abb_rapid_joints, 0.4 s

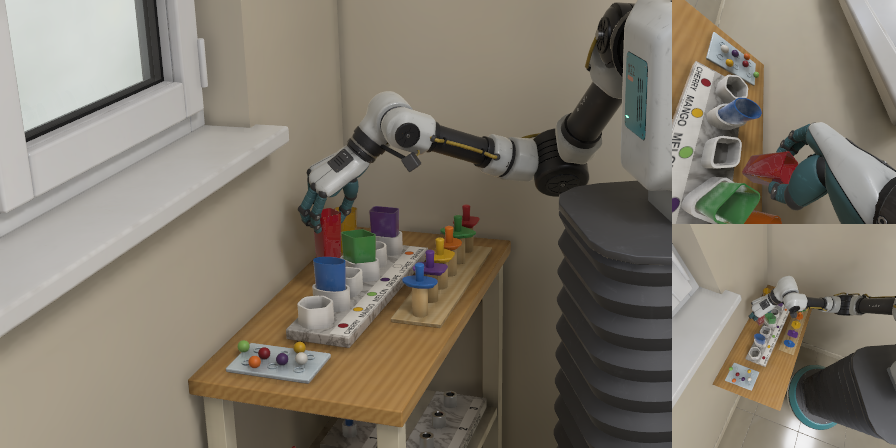R joints 7 38 110 34 -71 -24, 491 -402 142, 18 -33 -93, 87 49 0, 36, tips 15 20 124, 24 71 126, 6 71 125, -10 42 56, -22 41 51. Torso joints 393. Base. Camera 576 1447 809, -5 -94 -34, -100 7 -5
MoveAbsJ [7.4,38.0,110.3,33.8,-70.6,-23.7], vmax, fine, tool0;
g_MoveTo 36.2;
Set_thumb [15.1,19.8,124.3];
Set_index [24.3,70.7,125.6];
Set_middle [6.3,71.3,125.2];
Set_ring [-10.0,42.1,56.3];
Set_little [-21.7,41.4,51.3];
Set_torso [393.1];
Set_base [0.0,0.0,0.0];

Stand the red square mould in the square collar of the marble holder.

MoveAbsJ [9.2,25.7,112.1,11.8,-79.1,-11.4], vmax, fine, tool0;
g_MoveTo 21.4;
Set_thumb [16.0,31.7,122.4];
Set_index [22.7,63.3,123.7];
Set_middle [6.0,66.3,123.6];
Set_ring [-10.1,42.4,56.0];
Set_little [-21.3,41.4,51.2];
Set_base [0.0,-0.1,0.0];
